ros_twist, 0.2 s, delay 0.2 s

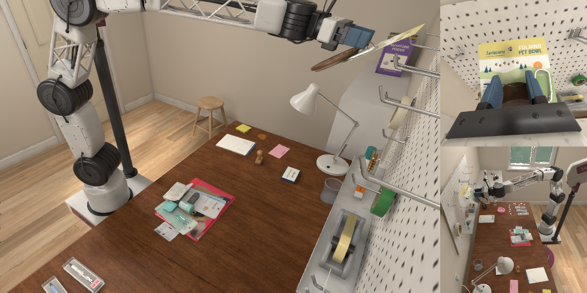R 874 340 754, 99 -2 -13, -1 -100 5, 43. Camera 961 -424 901, -46 67 -58, 82 57 1

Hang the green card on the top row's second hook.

twist: {linear: {x: 0.010, y: 0.003, z: -0.030}, angular: {x: -0.03, y: -0.10, z: 0.00}}
gripper: {position: 0.038}
